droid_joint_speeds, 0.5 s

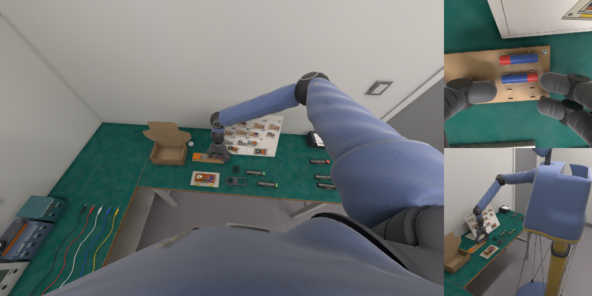R joints 78 19 -118 93 -59 -13 -89, 672 -32 21, 0 1 -100, -31 -95 0, 45, tips 0 -35 159, 15 33 160, -15 33 160. Torso joints 890. Base. Head -5 55. Camera 130 -11 934, 57 -5 -82, -9 -100 0

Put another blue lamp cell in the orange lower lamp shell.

[-0.02, -0.01, -0.01, -0.02, 0.01, -0.01, -0.01, 0.70, 0.000, 0.000, 0.000, 0.000, 0.000, 0.000, 0.000, 0.000, 0.000, 0.000, 0.000, 0.000, 0.000, 0.00, 0.00]
